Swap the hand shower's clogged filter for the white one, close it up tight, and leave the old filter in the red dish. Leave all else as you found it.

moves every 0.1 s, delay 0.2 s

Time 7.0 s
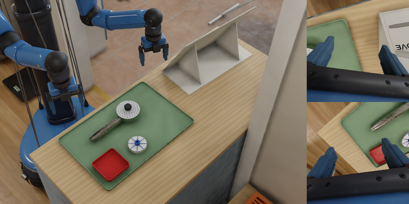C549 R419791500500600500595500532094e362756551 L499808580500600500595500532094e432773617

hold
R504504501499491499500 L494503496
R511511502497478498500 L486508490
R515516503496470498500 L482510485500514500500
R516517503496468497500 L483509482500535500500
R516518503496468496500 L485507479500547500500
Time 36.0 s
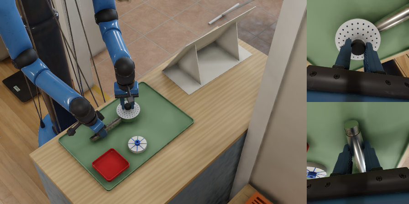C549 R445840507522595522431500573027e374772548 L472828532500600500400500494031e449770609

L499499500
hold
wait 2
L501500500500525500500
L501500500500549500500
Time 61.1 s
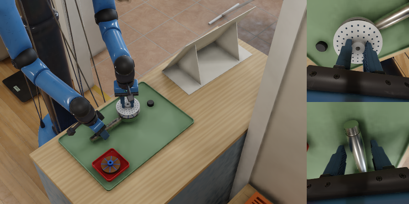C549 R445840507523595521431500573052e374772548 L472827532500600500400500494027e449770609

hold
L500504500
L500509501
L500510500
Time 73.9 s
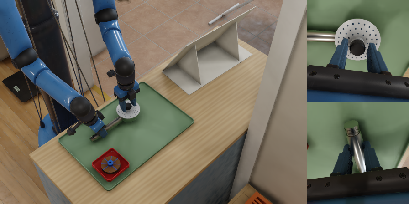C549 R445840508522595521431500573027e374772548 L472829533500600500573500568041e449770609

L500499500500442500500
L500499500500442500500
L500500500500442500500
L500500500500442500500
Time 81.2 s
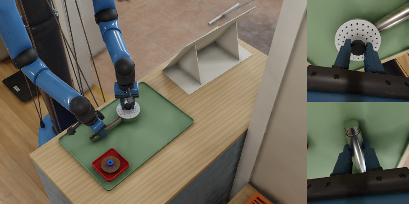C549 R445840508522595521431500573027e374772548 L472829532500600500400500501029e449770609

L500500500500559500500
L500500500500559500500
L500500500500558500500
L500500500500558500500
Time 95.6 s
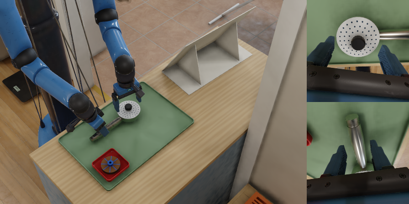C549 R445833507522595521431500573051e373772549 L472825533500600500414500449094e449770609

R493465494 L513488512500496500500
R494468494 L519486518500496500500
R495474495 L523484523500496500500
R497486497 L523485522500496500500
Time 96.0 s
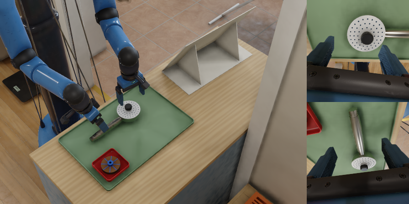C549 R443818505523595521431500573094e373772549 L477818537500600500417500443094e450771611

L519488518500496500500
R500500500 L510493511
hold
hold
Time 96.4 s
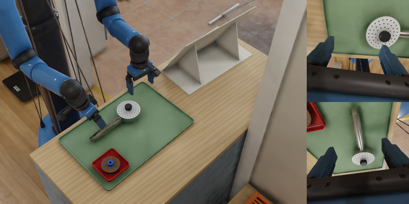C549 R442813504522595521431500573094e374772548 L486812546500600499421499439094e451771616

hold
hold
hold
hold
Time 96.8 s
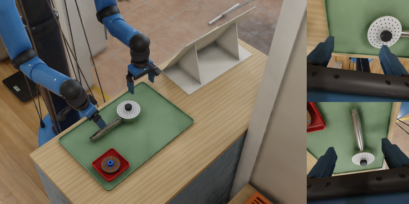C549 R442813504522595521431500573094e374772548 L486812546500600500421500439094e451772616

hold
R500499500
hold
hold
hold
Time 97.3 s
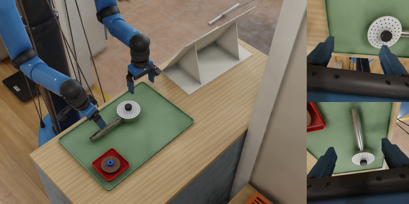C549 R442813504522595521431500573094e374772547 L486812546500600500421500439094e451772616

hold
hold
hold
hold
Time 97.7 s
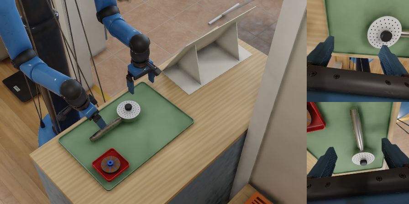C549 R442813504522595521431500573094e374772547 L486812546500600500421500439094e451772616

done
